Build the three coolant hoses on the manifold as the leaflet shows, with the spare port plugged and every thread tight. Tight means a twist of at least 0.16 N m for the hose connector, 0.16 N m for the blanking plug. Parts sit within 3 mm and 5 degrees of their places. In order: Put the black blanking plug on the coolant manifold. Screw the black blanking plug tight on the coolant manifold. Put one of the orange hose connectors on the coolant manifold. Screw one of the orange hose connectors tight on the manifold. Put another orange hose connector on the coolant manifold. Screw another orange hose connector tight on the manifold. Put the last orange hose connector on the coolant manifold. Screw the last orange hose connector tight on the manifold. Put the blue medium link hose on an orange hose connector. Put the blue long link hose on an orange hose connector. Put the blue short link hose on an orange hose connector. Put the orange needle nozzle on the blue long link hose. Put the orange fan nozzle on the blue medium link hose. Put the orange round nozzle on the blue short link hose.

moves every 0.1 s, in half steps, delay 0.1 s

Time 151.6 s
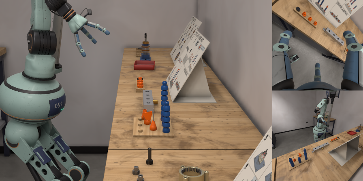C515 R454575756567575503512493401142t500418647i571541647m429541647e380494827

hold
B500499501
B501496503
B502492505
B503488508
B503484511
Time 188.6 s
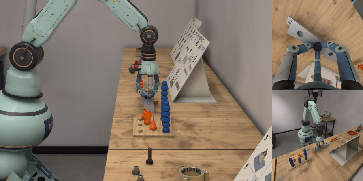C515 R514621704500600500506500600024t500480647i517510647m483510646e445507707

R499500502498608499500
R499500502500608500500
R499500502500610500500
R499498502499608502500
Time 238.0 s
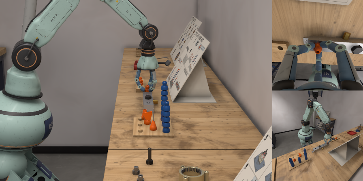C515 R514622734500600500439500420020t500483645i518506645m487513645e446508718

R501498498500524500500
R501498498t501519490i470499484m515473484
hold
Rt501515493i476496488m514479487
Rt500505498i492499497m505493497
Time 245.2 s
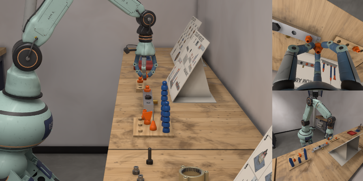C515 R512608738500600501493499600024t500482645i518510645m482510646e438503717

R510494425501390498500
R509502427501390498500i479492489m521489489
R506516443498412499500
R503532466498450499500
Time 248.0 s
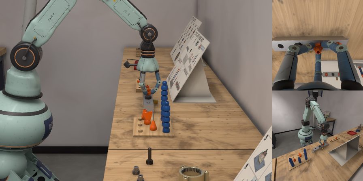C515 R513621718501600500569499573023t500483645i518510646m483512646e444506712

R500502500499614502500
R499500502498614499500i476495488m519486488
R501500503498614499500
R502502501499614502500
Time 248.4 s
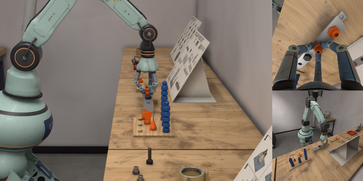C515 R513621719501600500600499494023t500483645i518510645m483512646e444506713

R502500501500612500500
R502500501500614500500
R502502501500614500500
R503500499500616500500
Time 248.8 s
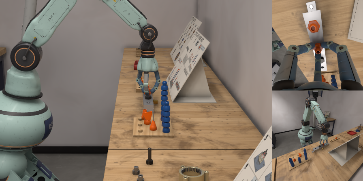C515 R514621719500600500560500420023t500483645i518510645m483511646e445507713

R503500499499612502500
R503502499499614502500
R503500499498616499500
R501500498498614499500
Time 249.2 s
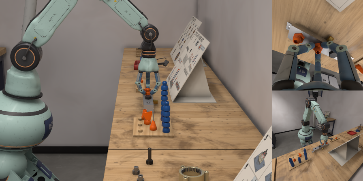C515 R514622719500600500477500403023t500483645i517510645m482511646e445507713

R501500498500612500500
R501500498500614500500
R501500498497604501500i477496488m520486487
R501500498499568502500
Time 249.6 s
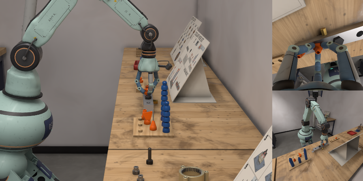C515 R514622719500600500412500453023t500483645i517510645m482511646e445507712

R500500500500524500500
hold
hold
R497498501t500509496i484494492m517490491
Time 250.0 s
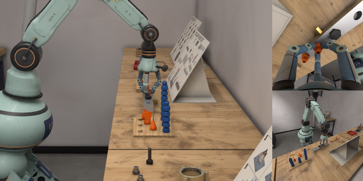C515 R515622718500600500404500471023t500483645i517511645m481511646e445507712

R496496500t500503499i494498498m506496498
Rt500499500i501501500m499501500
R497498501500496500500t500498500i502503500m497502500
R497498501500478500500t500496500i504504500m496503500
R497498501500454500500t500493500i506504500m495504500
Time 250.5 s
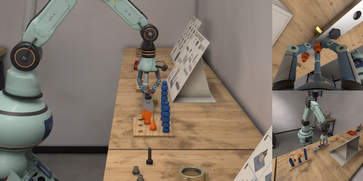C515 R514621718500600500405500468029t500479646i519512646m479511646e444507712

R500500500500424500500t500492500i505502501m497502501
R500500500500400500500
R500500500502390501500t500498500
R500500500503388499500
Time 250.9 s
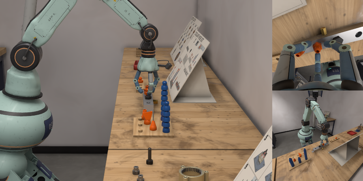C515 R514621719500600500442500418041t500471646i524515646m476514647e444507712

R501500498503388499500
R500500500500388500500
R502500501500388500500
R500500500503388499500
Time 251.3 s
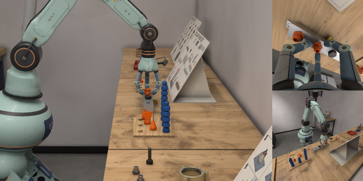C515 R514621719500600500523500403041t500471646i524515646m476514647e445507712

R500500500503386499500
R500500500500386500500
R500500500500388500500
R500500500500388500500
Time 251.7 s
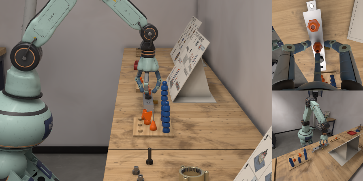C515 R514621719500600500589500454041t500471646i524515646m476514647e444507712

R500500500502386501500
R500500500502386501500
R500500500501388498500
R500500500501388498500
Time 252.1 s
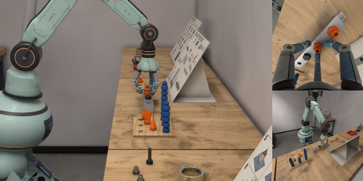C515 R514621719500600500593500538041t500471646i524515646m476514647e444506712

R500500500500388500500
R500500500500388500500
R500500500500388500500
R500500500500388500500
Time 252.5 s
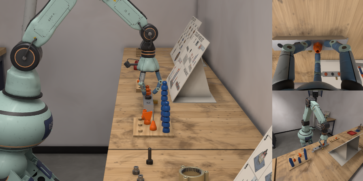C515 R514621719500600500532500595041t500471646i524515646m476514647e444506712

R500500500502388501500
R500500500502388501500
R500500500501386498500
R500500500501394498500
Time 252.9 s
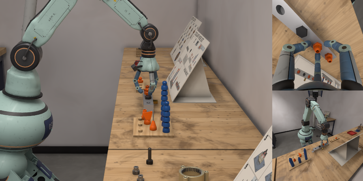C515 R514621719500600500449500586041t500471646i524515646m476514647e444507712

R500500500500436500500
hold
R500500500500498500500
hold
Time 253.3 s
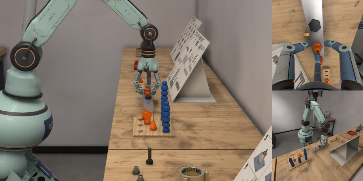C515 R514621719500600500420500560041t500471646i524515646m476514647e444507712

Rt500504500i496497500m505497499
hold
R500502500t500504500i496497500m505497500
Rt500504500i496497500m504498500
Rt500504500i496498500m504498500
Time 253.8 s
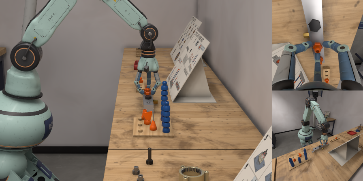C515 R514621719500600500420500560031t500476646i520512646m480511647e445507712

R500500500500502500500t500504500i496498500m501500500
Rt500502500i500500499
Rt500507497i489494495m511494495
R500500500500504500500t500514493i481489489m520488489
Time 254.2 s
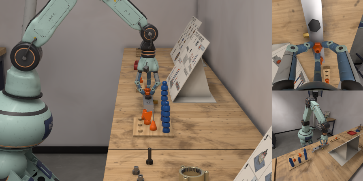C515 R514621719500600500420500561028t500478647i519511647m481511647e445507712

R500500500500522500500t500515493i480488489m521487488
R500500500500544500500i481489489
R500498500500574500500m519488489
R501498498499600502500i480491489
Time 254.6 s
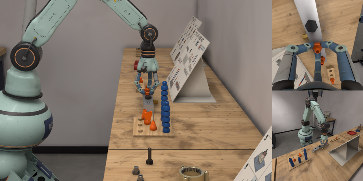C515 R514621719500600500438500578024t500480646i518508646m484511646e444507712

R501500498497610501500t500514493i478492489m518486488
R500500500498612499500t500516492i475492486m520483486
R500498500500612500500t500517491i472491484m522481484
R501498498500612500500t500518490i471491483m523480482
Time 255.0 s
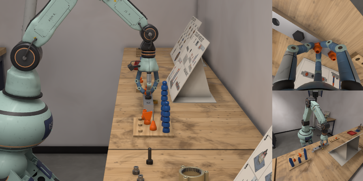C515 R514622719501600500515500599022t500481645i518507646m485512646e445507712

R501498498499614502500
R500498500499614502500
R500498500498614499500
R500498500498612499500
